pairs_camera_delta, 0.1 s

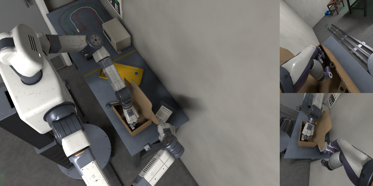R 107 213 1181, -2 43 90, -9 -90 42, 24, tips 15 27 124, 21 66 125, 5 66 125, -12 67 122, -27 69 109. L -62 180 1445, -1 43 90, -45 -81 38, 17, tips 17 -24 106, 17 -69 107, 6 -44 74, -10 -41 66, -21 -40 58. Base. Camera 2230, 2 -43 -90

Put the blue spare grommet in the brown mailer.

R: position x=+0 y=+0 z=+0 grip=-1 thumb thumb_x=+0 thumb_y=+0 thumb_z=+0 index index_x=+0 index_y=+0 index_z=+0 middle middle_x=+0 middle_y=+0 middle_z=+0 ring ring_x=+0 ring_y=+0 ring_z=+0 little little_x=+0 little_y=+0 little_z=+0 | L: position x=-2 y=-26 z=-46 rotation rx=+0.0 ry=-0.4 rz=-0.9 grip=+1 thumb thumb_x=-1 thumb_y=+0 thumb_z=+1 index index_x=+0 index_y=+1 index_z=+0 middle middle_x=+0 middle_y=+0 middle_z=+0 ring ring_x=+0 ring_y=+0 ring_z=+0 little little_x=+0 little_y=+0 little_z=+1 | base forward=+0 left=+0 turn_left=+0.0
